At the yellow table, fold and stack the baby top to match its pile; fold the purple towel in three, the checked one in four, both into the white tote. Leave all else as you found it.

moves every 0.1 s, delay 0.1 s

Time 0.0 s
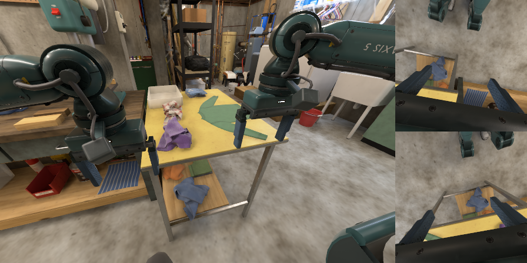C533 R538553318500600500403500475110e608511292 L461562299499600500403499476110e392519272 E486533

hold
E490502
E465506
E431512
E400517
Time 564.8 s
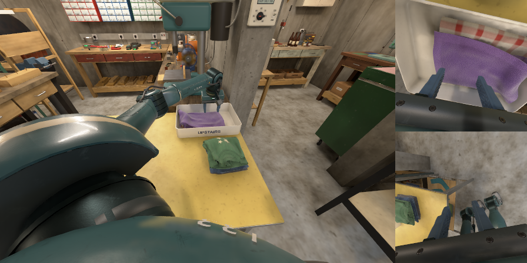C541 R591583250494593537539536415042e613546157 L522604413505597524400506494062e462557349 E545541

L533496497501500497500
L522499499
L511500500500500499500
L503500500500500499497
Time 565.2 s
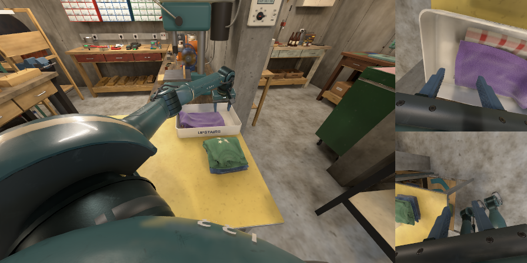C541 R591583250494593537539536415042e613546157 L535602412508597525401510494062e474556348 E545541

hold
hold
hold
hold
L500500500499497500500
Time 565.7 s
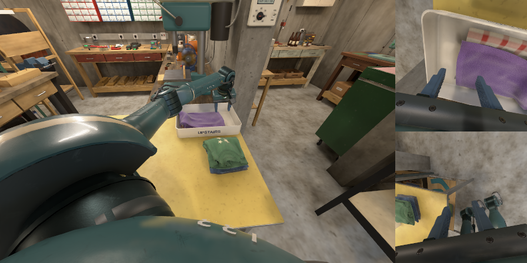C541 R591583250494593537539536415042e613546157 L535602412509596525401510494059e474556348 E545541

L500501500499494499500
L501502499498490498500
L500503499497486497500
L500503499497485496500
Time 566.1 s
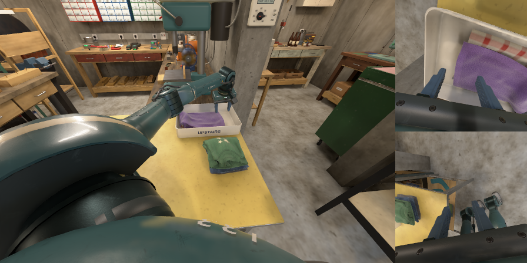C541 R591583250494593537539536415042e613546157 L535603412508597523403513479059e476556348 E545541

L500503499497485496497
L500504499497484497500
L500503499497484497500
L500503499497485497500
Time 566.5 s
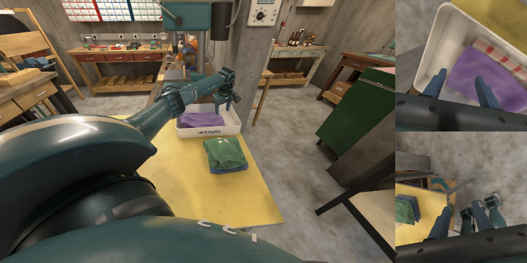C541 R591583250494593537539536415042e613546157 L535604411508598520410516459056e477556348 E545541

L500503499496485497500
L501503499497485496500
L501503499497484496500
L500504499497485497500
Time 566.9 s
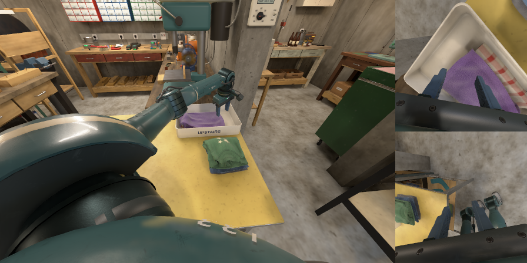C541 R591583250494593537539536415042e613546157 L535606411509598517425518436056e478557347 E545541

L500503499497485497497
L500503499497485497500
L500503500497485497500
L501503500497485496500
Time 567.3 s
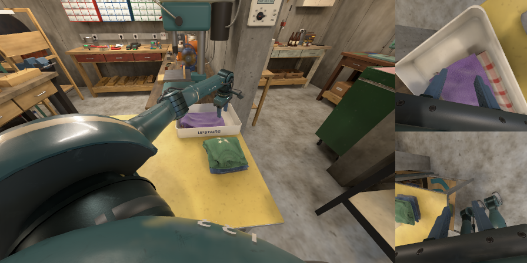C541 R591583250494593537539536415042e613546157 L535607410509599514440517422053e479557347 E545541

L501503499497484496500
L500503499497485497500
L500503499496485497500
L501503499496485497500
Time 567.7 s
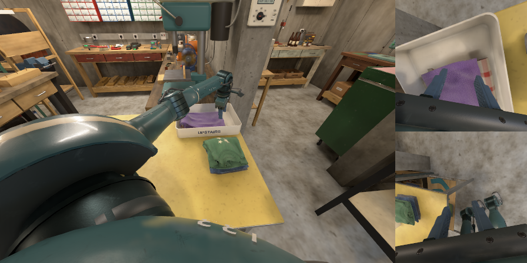C541 R591583250494593537539536415042e613546157 L536608410511599512461515409053e480558347 E545541

L501503499497484496497
L501502499497485496500
L500503500497485497500
L501503500497485497500
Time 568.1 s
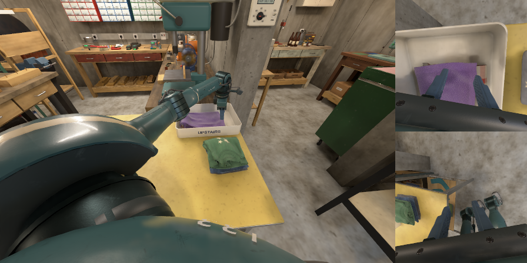C541 R591583250494593537539536415042e613546157 L536610410514599509484511402050e480558346 E545541

L501503499497485497500
L501503499498489497500
L500502500499493498500
L500500500499496499500
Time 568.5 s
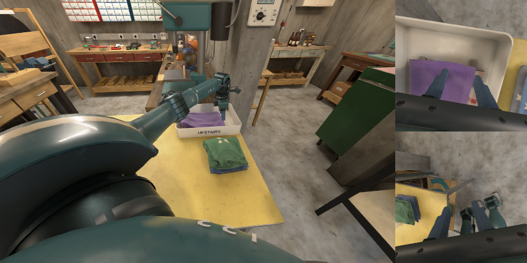C541 R591583250494593537539536415042e613546157 L536611409517598508504508400050e480559346 E545541

hold
hold
hold
L491506499500500498497
L481512498500501496492e470518500
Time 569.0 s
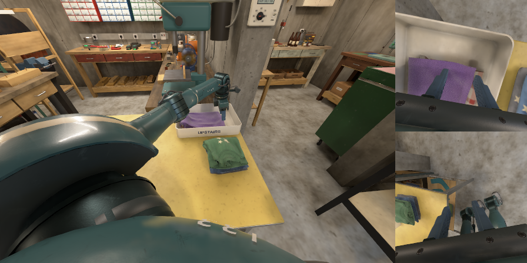C541 R591583250494593537539536415042e613546157 L536611409517598508506507400050e480559346 E545541

L472518496499501492500
L472520495499501490500
L481519497500500492500
L493515499
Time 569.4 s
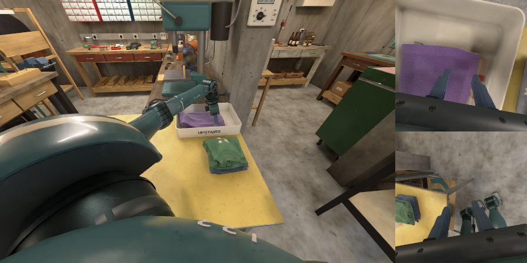C541 R591583250494593537539536415042e613546157 L525619408529596507506506400042e461569345 E545541

L499513500
L500511500
L499508500
hold
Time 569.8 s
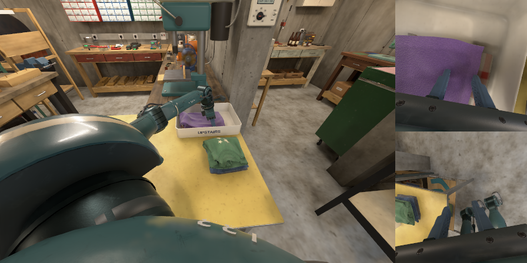C541 R591583250494593537539536415042e613546157 L524624408530595507506506400042e460571345 E545541

hold
L500500500500500500491
L500501501
L500501502
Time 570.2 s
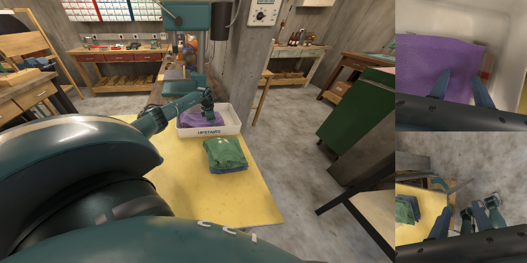C541 R591583250494593537539536415042e613546157 L524624408530595507506506400040e460571345 E545541

L500500503500500500497
L500500503500500500490
L500501503
L500501502500500500497
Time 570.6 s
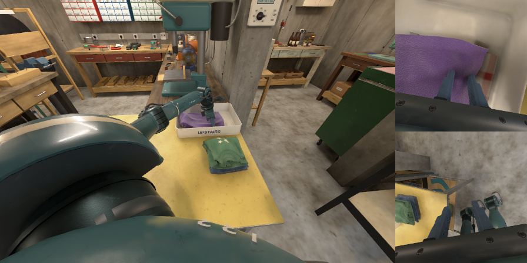C541 R591583250494593537539536415042e613546157 L524624409531595508507506400024e461570345 E545541

L500501503
L500501503500500500493
L500500503
L499500503500500500497
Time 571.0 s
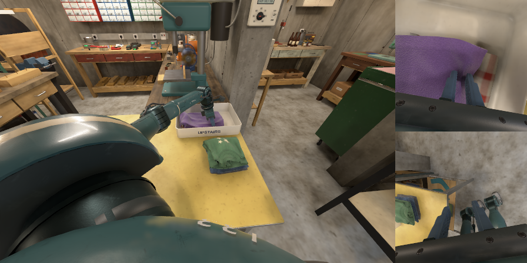C541 R591583250494593537539536415042e613546157 L524625410531595507506506400015e463570345 E545541

L499501503
L500501503500500500493
L500501503500500500493
L500501503
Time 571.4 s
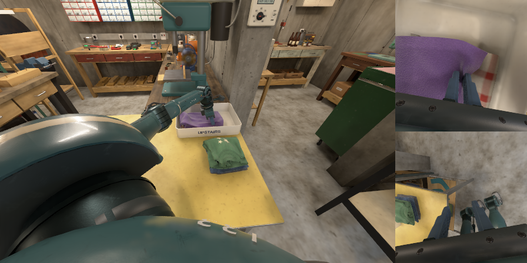C541 R591583250494593537539536415042e613546157 L524624412531595507506506400008e464569345 E545541

hold
hold
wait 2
L500499500
L501496499
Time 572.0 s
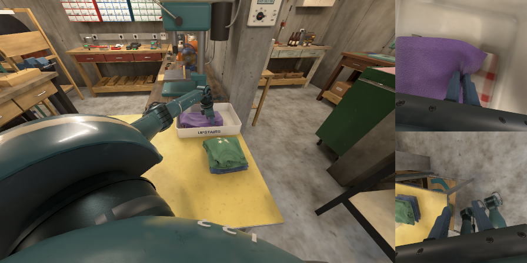C541 R591583250494593537539536415042e613546157 L524624412531595507506506400008e465569345 E545541

L502492498
L503488497
L504486497
L503487497
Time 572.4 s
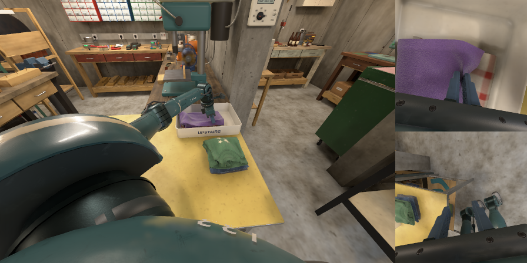C541 R591583250494593537539536415042e613546157 L525620411531595507506506400008e464568346 E545541

L502490498
L502493499
hold
L501499499
